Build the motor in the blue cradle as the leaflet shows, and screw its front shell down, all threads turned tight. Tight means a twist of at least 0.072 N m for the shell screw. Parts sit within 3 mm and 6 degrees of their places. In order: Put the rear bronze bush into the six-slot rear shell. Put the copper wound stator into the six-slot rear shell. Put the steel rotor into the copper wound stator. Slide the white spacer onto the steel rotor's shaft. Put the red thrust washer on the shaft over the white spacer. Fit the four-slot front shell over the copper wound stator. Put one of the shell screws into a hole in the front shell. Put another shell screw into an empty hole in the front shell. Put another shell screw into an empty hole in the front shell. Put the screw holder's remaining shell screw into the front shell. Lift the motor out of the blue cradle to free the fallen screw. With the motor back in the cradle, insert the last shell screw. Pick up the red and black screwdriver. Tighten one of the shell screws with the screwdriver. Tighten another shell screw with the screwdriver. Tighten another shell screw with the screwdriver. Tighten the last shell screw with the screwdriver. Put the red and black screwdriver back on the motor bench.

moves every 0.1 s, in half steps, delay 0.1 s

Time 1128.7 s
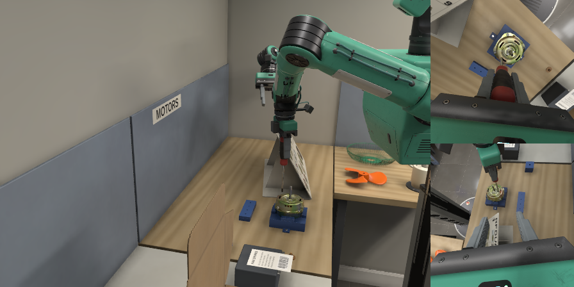C519 R556593624500574433400500501050e636561708 L562625574507600500535497406029e555522495

L502512520501416502500
L504522511500450500500
L503530503500484500500
L501520497
hold
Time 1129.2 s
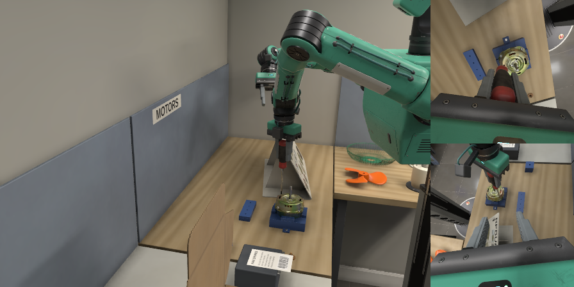C519 R556593624500574433400500501050e635561708 L562631577506600502569497428029e556521501

hold
hold
hold
hold
L503504497
L505510496503502501500
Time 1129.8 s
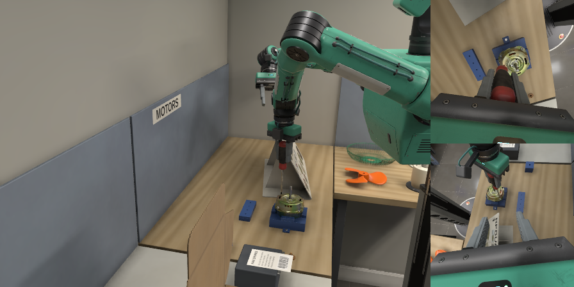C519 R556593624500574433400500501050e636561708 L562631577506600502569497427029e556521501

L504512499504504501500
L504512499502512499500
L503506497500552500500
L503502497500594500500
L503500497499612498500
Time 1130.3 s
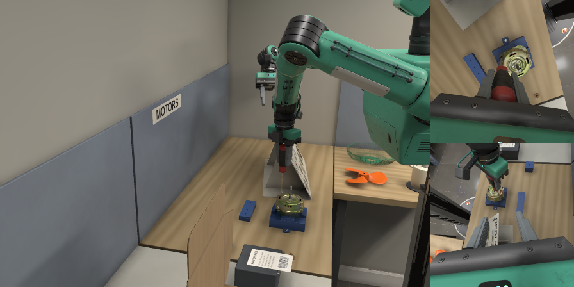C519 R556593624500574433400500501050e635561708 L563634577506600502554499416029e554524500

L503500495499616498500
L503502495499618498500
L503502495499616498500
L501500496499616498500e494522500
L501500496499616498500
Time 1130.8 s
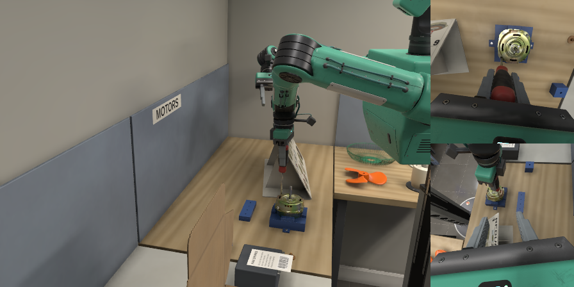C519 R556593624500574433400500501050e636561708 L563634577505600495451499413029e551534498

L501500496499616498500
L501500496499616498500
L501500496499616498500
L501500497499616498500e497510499
L501500497497616499500
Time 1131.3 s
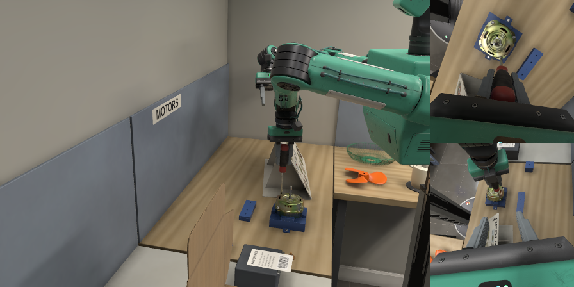C519 R556593624500574433400500501050e635561708 L562634577499600493400500505029e549539497

L502500499498616501500
L502500499497616499500
L500500500499616498500
L501500497499618498500e496510487
L502500499499618498500
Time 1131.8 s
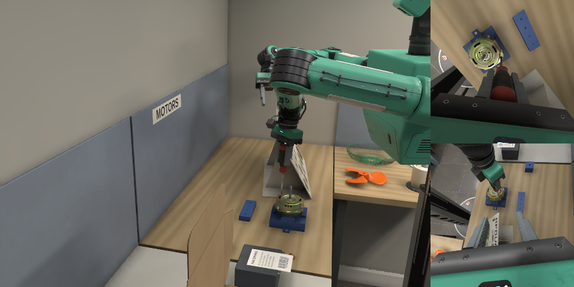C519 R556593624500574433400500501050e635561708 L562634577494600498469500595029e548542494

L504500499497616499500
L504500501497616499500
L504500499499616498500e498510488
L504500499499608498500
L506494498500560500500
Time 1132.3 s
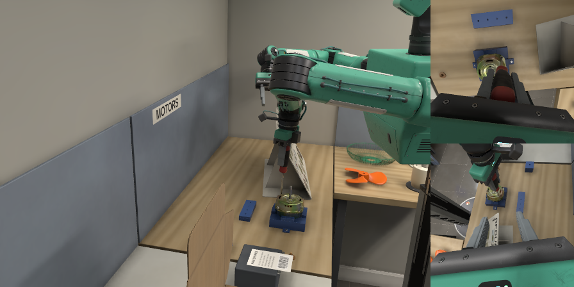C519 R556593624500574433400500501050e636562708 L562634578495600504563500578029e548544491

L504486499500502500500
L501488497500446500500
L501494497500406500500
L501496496500390500500
L501496496501386502500e504486520
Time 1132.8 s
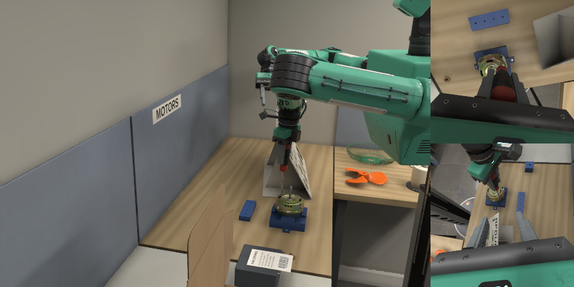C519 R556593624500574433400500501050e636562708 L562633578495600503553500585029e548543491

L501498496501386502500
L501498496501386502500
L503498495501388502500e504494518
L503498497501388502500
L503498497503386501500e504490513
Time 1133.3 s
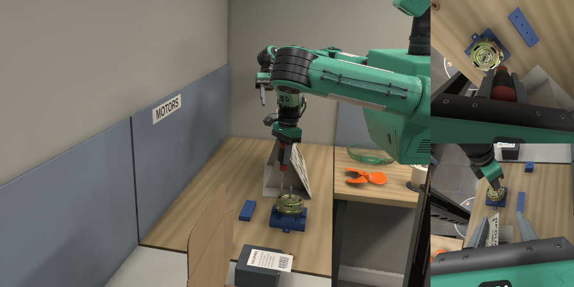C519 R556593624500574433400500501050e635561708 L562633577494600496451501587029e549540496

L503498495503386501500
L505496494501386502500
L505498496500386500500e504492511
L506498498501388502500
L504498499501388502500
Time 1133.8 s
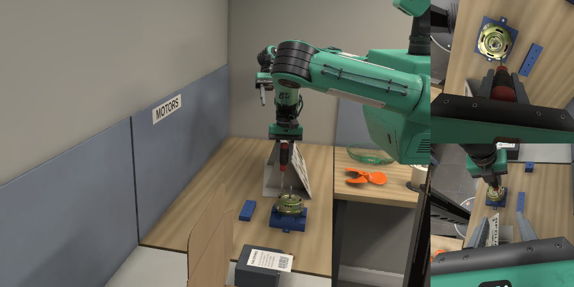C519 R556593624500574433400500501050e635561708 L562633576500600492400500498029e550537498

L504498499501386502500
L504498499501386502500e505484503
L504498499503388501500
L504496499503386501500e509474503
L504496501500386500500
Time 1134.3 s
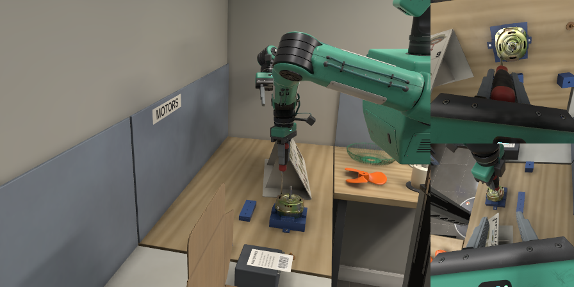C519 R556593624500574433400500501050e636561708 L563633577506600496454499411029e551532498

L503498501500388500500
L503498501501388502500
L502498499501394502500
L501504497500436500500
L503510497
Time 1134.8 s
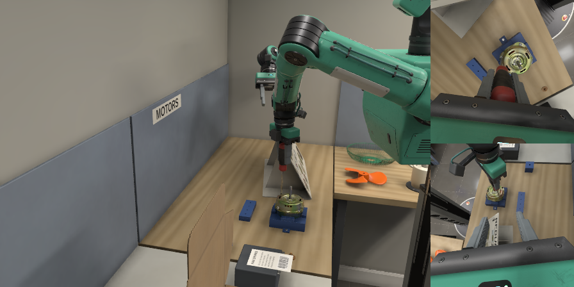C519 R556593624500574433400500501050e635561708 L563633577506600502554499416029e555523501

L501508497
hold
hold
hold
L505500496500550500500
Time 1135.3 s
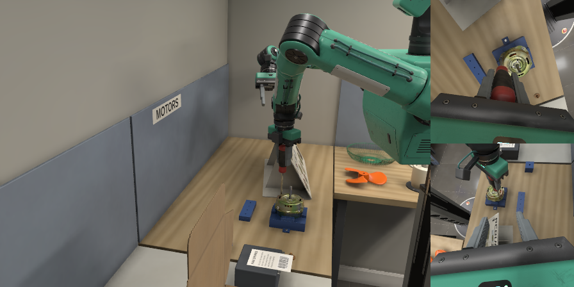C519 R556593624500574433400500501050e635561708 L563634577506600503561499421029e555523502

L505500494500598500500
L503500495499616498500e482542491
L501500496499618498500
L503500495499618498500
L503500495499616498500
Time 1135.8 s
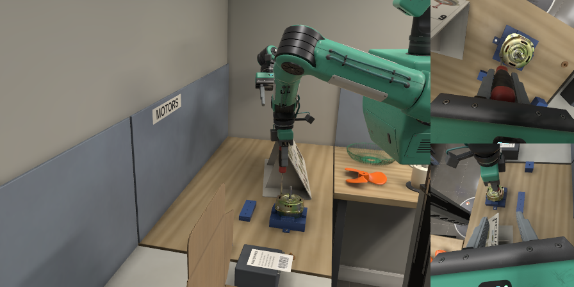C519 R556593624500574433400500501050e635561708 L563634577506600498485499401029e552530499

L501502496499616498500
L501502496499618498500e494522500
L501502496499618498500
L501502497499618498500
L499502498497618499500
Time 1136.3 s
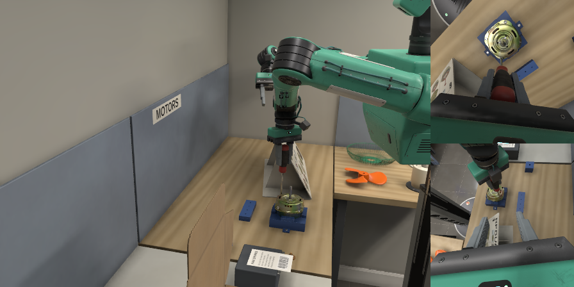C519 R556593624500574433400500501050e635561708 L562634577500600493402499480029e550537498

L500502500497616499500
L501502497499616498500e496514495
L501502497499618498500
L502502499499618498500
L502502499497616499500
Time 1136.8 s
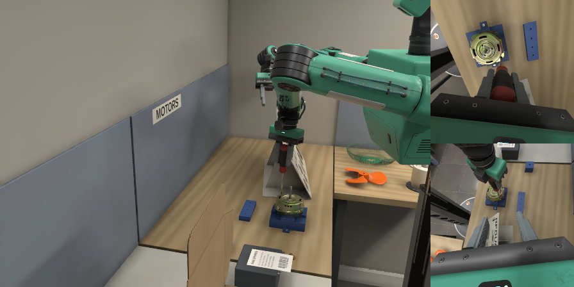C519 R556593624500574433400500501050e635562708 L562634577494600496439500579029e549540496

L503502501499616498500e496510489
L502504499499618498500
L504504501499618498500
L504504501499616498500
L504504499499618498500
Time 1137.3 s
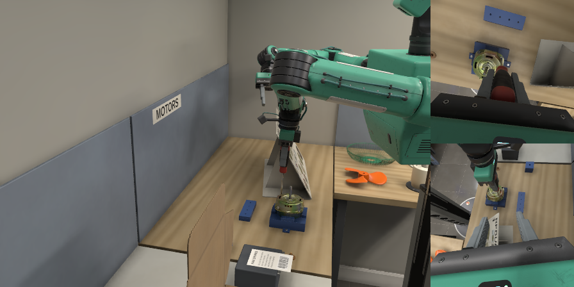C519 R556593624500574433400500501050e635562708 L562634578493600502533500594029e548542493

L506502498499608498500e497514490
L506496498499560498500
L504490499500502500500
L503488497500446500500
L503494497500406500500
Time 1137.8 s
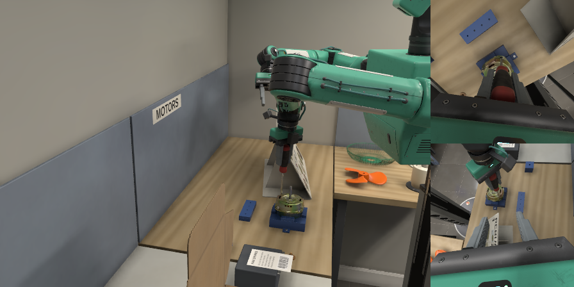C519 R556593624500574433400500501050e636562708 L562634578497600505585500553029e548544490

L501498496500390500500e504486520
L499498496501388502500
L499496496501386502500
L501498496501386502500
L503498495503386501500e505490517
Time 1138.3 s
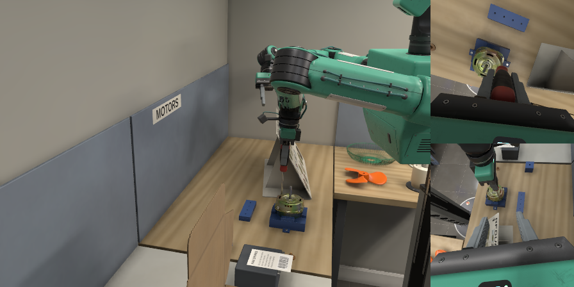C519 R556593624500574433400500501050e636561708 L562633577494600498491501600029e549540495

L505498496503388501500
L503496497501388502500
L503498497500386500500
L503498497501386502500e503492510
L505498496501386502500
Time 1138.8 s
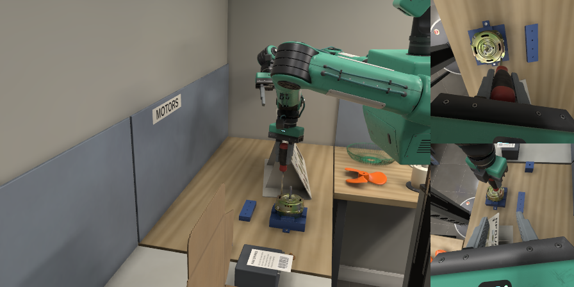C519 R556593624500574433400500501050e635562708 L562633577497600493413501550029e550538498

L505498496501388502500e504486507
L503498497501388502500
L504496499501386502500
L506498498503386501500e506484505
L504498499501386502500
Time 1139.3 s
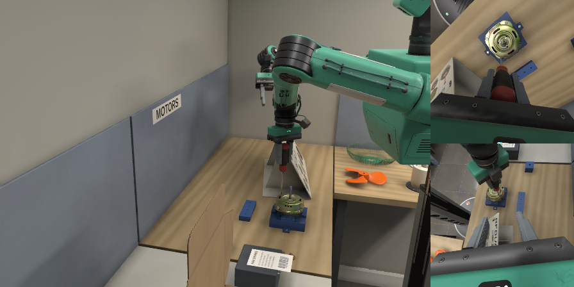C519 R556593624500574433400500501050e635561708 L563633577503600493415499447029e551534499

L504498499501388502500
L504498499501388502500
L502496499503386501500e513468508
L503496501502386499500
L502498499500396500500
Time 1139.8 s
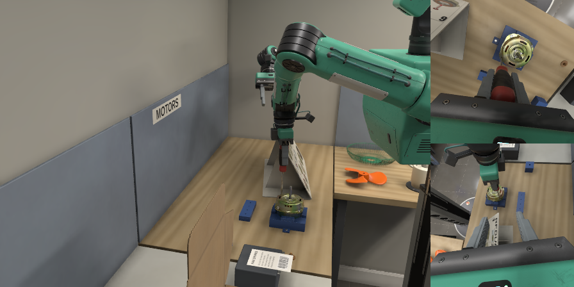C519 R556593624500574433400500501050e636561708 L563633577506600500517499401029e555524501

L502506499500436500500
L502510499
L501508497
L503502497500502500500
hold
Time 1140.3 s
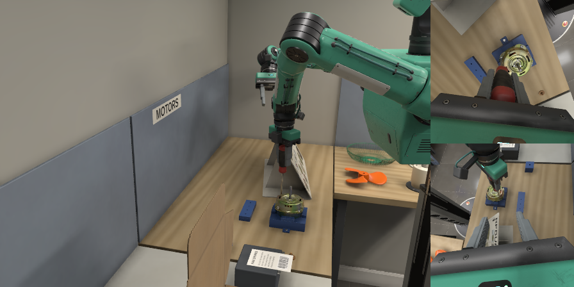C519 R556593624500574433400500501050e635561708 L563634578506600502553499415029e556522503

hold
L503502497500550500500
L503502495499600498500
L500504494499618498500
L502504493499618498500
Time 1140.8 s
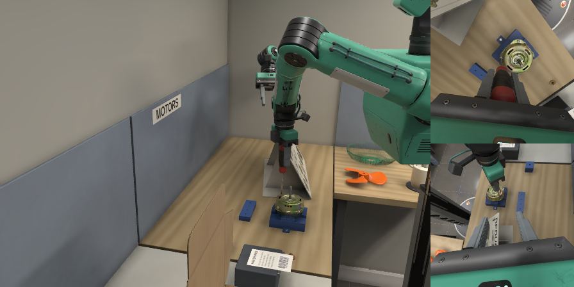C519 R556593624500574433400500501050e635561708 L563634577507600499509498400029e553528500

L503504495500618500500e489534499
L501504496499620498500
L501504496499620498500
L501504496499620498500
L499504496499620498500e494522500
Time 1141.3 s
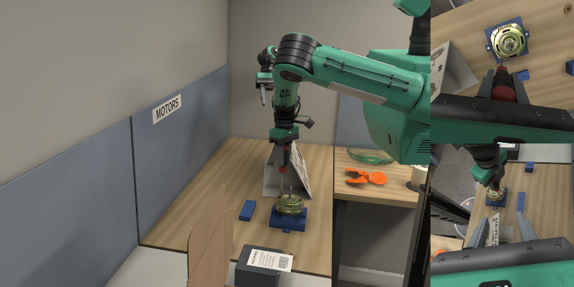C519 R556593624500574433400500501050e635562708 L563634577503600493415499448029e551535500

L499504498499618498500
L499504498499618498500
L499504498499620498500e494520495
L500504500501620496500
L502504499499620498500
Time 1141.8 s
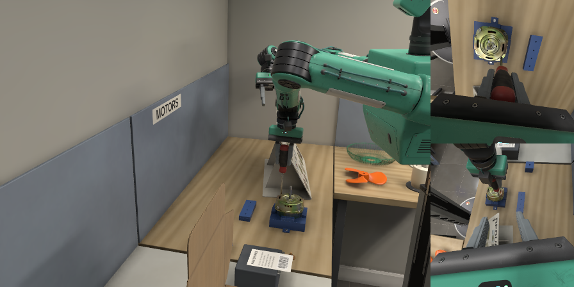C519 R556593624500574433400500501050e635561708 L562634577496600493410500543029e550538499

L504504499499620498500e495516491
L502504499499620498500
L503504501499618496500
L504504501499618496500e495516485
L504504499499620498500
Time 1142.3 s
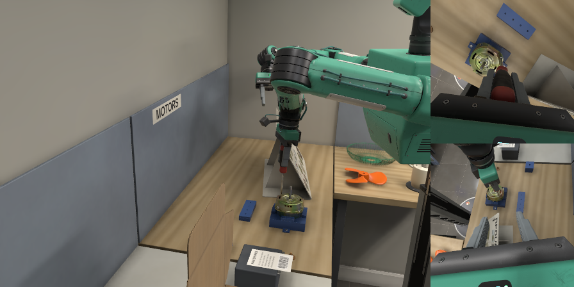C519 R556593624500574433400500501050e635561708 L562635578493600499499501600029e549541495

L506504498499620498500
L506504498499620498500
L506504498499610498500e496516489
L504498499499562498500
L504490499499504498500
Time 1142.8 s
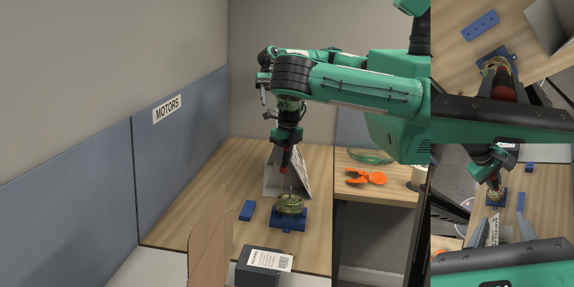C519 R556593624500574433400500501050e635562708 L562635578497600505590500543029e548544491

L503490497500448500500
L501494496500408500500
L501496496500390500500
L501496497501388502500e504484520
L499498498501388502500
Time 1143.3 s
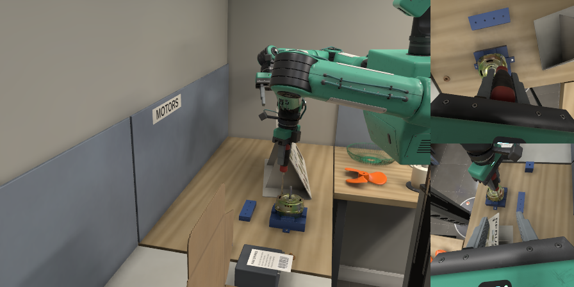C519 R556593624500574433400500501050e636561708 L562633578495600502543501590029e549541493

L501498496501386502500
L503498495501386502500e505488515
L503498495501388502500
L503498495503386501500
L503498495503386501500e504492511
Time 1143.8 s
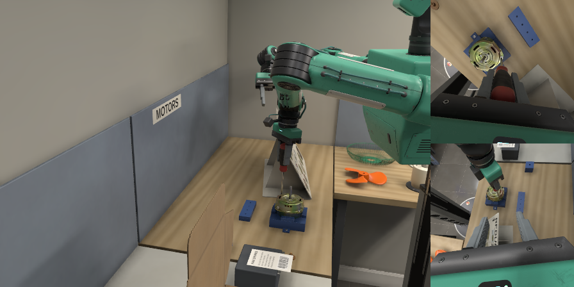C519 R556593624500574433400500501050e635562708 L562633577494600496451501587029e550538497

L503498497501388502500
L505498496501388502500
L505498496501386502500e505488509
L503498497501386502500
L504498499501388502500
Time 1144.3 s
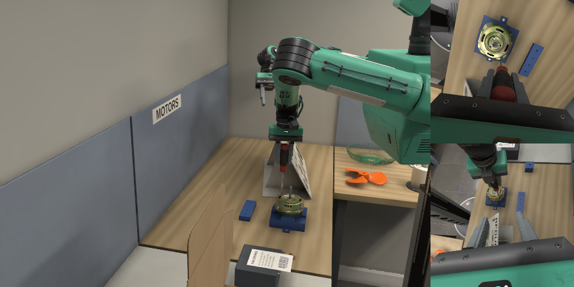C519 R556593624500574433400500501050e635561708 L562634577500600492400500498029e551535499

L504498499503388501500e506482505
L504496499503386501500
L506496498500386500500
L504498499500386500500
L503498501501386502500e514470512
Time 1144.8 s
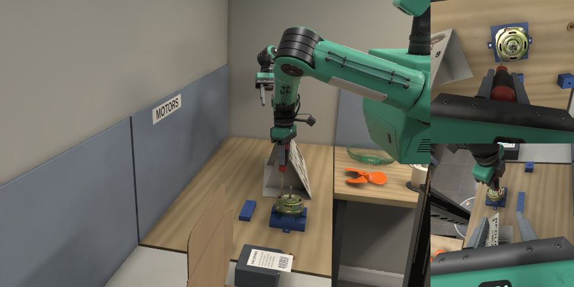C519 R556593624500574433400500501050e636561708 L563633577506600496464499407029e553528500

L503498501501388502500
L504498501501396502500
L504504499500436500500
L501510497
L501508497
